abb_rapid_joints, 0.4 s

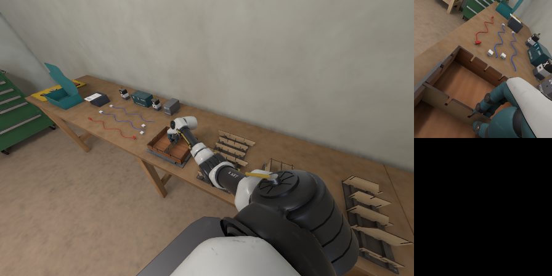R joints 38 13 57 32 -59 -29, 636 -291 46, 6 9 -99, 95 31 9, 2, tips 15 37 124, 25 53 126, 6 54 125, -10 43 56, -22 42 51. Torso joints 450. Base. Head -42 46. Camera 52 -57 704, 52 -46 -73, -66 -75 0
MoveAbsJ [37.7,12.6,57.3,32.4,-59.3,-29.3], vmax, fine, tool0;
g_MoveTo 1.8;
Set_thumb [14.9,36.9,124.4];
Set_index [24.9,53.1,126.2];
Set_middle [5.9,54.4,125.2];
Set_ring [-9.9,42.8,55.6];
Set_little [-22.1,42.2,50.9];
Set_torso [450.5];
Set_base [0.0,0.0,0.0];
Set_head [-41.5,46.3];

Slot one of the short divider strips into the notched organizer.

MoveAbsJ [37.2,13.0,61.8,31.6,-62.8,-26.9], vmax, fine, tool0;
g_MoveTo 25.6;
Set_thumb [15.0,26.7,124.3];
Set_index [23.8,67.8,125.0];
Set_middle [5.8,66.6,124.9];
Set_ring [-9.9,41.5,59.9];
Set_little [-22.1,41.0,54.1];
